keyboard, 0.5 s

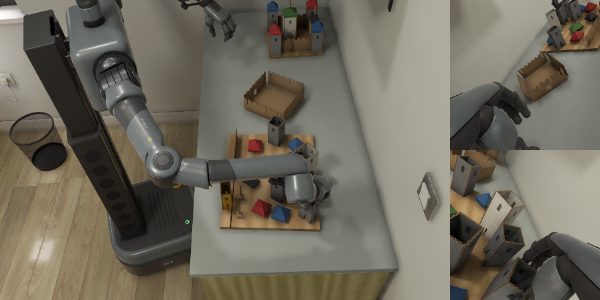R 174 1116 706, 0 100 0, 66 0 75, 50, tips 17 14 124, 27 80 125, 6 81 124, -13 40 67. L -105 1041 1468, 1 100 0, -86 0 51, 45, tips 17 -16 123, 26 -78 124, 6 -78 124, -15 -78 121. Base. Camera 1232, -6 77 64, 100 8 0

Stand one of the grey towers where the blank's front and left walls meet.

R> x9 thumb 0 3 0 index 0 -5 0 middle 0 -9 0
